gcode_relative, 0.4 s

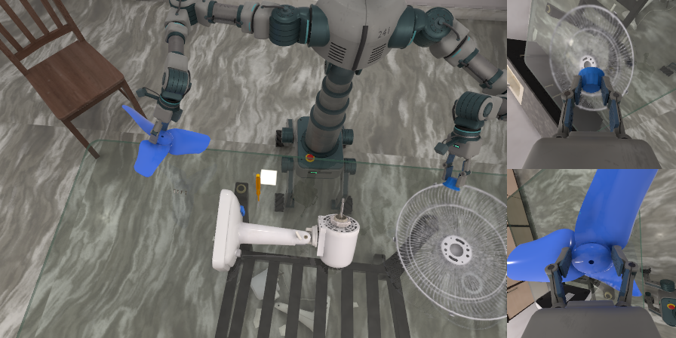R 338 -639 220, 32 -42 -85, -89 19 -43, 67. L 498 273 278, 57 5 -82, -72 -46 -52, 33. Base. Camera 939 -268 1204, -44 -4 -90, -4 100 -2

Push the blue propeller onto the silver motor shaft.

T1 G91 G1 X-0.1 Y-1.7 Z-1.1 A0.0 B0.0 C0.0 S57.8
T2 G91 G1 X-0.2 Y-1.7 Z0.5 A0.0 B0.0 C0.0 S23.0
M100 (base) 2.0 10.9 -0.6
